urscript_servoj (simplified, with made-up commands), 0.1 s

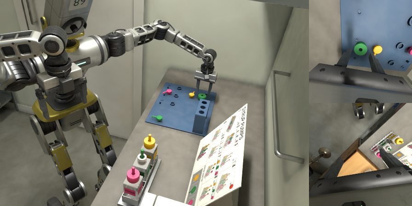R joints 144 41 -112 103 -48 98 -124, 364 -175 404, 0 0 -100, 0 100 0, 110. L joints 96 99 -113 77 -87 72 -87, 273 641 68, 0 0 -100, -90 -43 -1, 54. Torso joints 379. Base. Camera 1006 -431 920, -58 55 -60, 67 74 5
right: servoj([2.5200, 0.7147, -1.9577, 1.7898, -0.8437, 1.7046, -2.1575])
right: rq_move(0)
left: servoj([1.6725, 1.7213, -1.9802, 1.3460, -1.5171, 1.2614, -1.5105])
left: rq_move(130)
set_torso([0.379])
set_base([0.000, 0.000, 0.0000])

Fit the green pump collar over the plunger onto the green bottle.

left: servoj([1.6654, 1.7164, -1.9900, 1.3446, -1.5124, 1.2454, -1.5095])
set_base([0.000, 0.000, -0.0001])
